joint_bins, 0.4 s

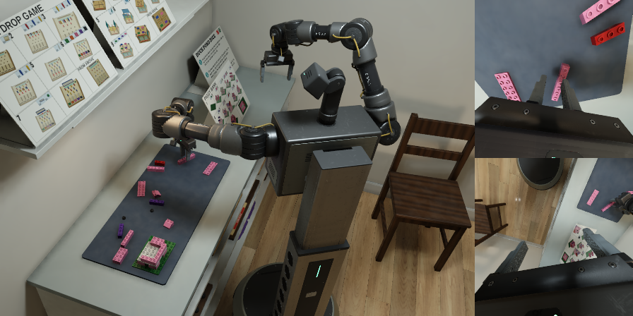R joints 155 -14 -133 84 -25 67 -155, 453 60 1298, 0 0 -100, 0 100 0, 110. L joints 77 54 -95 86 -74 -6 61, 506 446 862, 0 0 -100, 87 50 -1, 30. Torso joints 788. Base. Camera -1102 649 2266, 73 -21 -66, -22 -97 6

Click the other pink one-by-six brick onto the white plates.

128 128 128 128 128 128 128 255 129 115 122 107 135 134 118 69 128 128 128 128
